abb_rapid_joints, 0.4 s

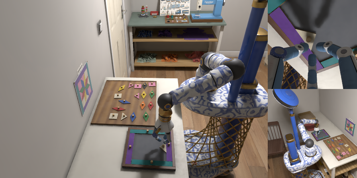R joints -99 65 -68 96 65 67 73, 333 414 860, 1 0 -100, 49 -87 0, 18, tips 0 -17 146, 15 8 146, -15 8 146. Torso joints 531. Base. Camera 377 1150 1717, 10 -80 -59, -99 -9 -5
MoveAbsJ [-99.4,64.7,-67.8,96.5,65.4,66.8,73.5], vmax, fine, tool0;
g_MoveTo 18.2;
Set_thumb [0.0,-16.8,146.0];
Set_index [15.1,8.4,146.3];
Set_middle [-15.0,8.5,146.0];
Set_torso [530.7];
Set_base [0.0,0.0,0.0];

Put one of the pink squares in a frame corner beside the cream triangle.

MoveAbsJ [-98.4,58.7,-70.2,112.6,65.3,61.7,51.2], vmax, fine, tool0;
g_MoveTo 18.6;
Set_thumb [0.0,-17.8,147.0];
Set_index [15.3,8.4,146.2];
Set_middle [-15.2,8.9,146.0];
Set_base [0.0,0.2,0.0];
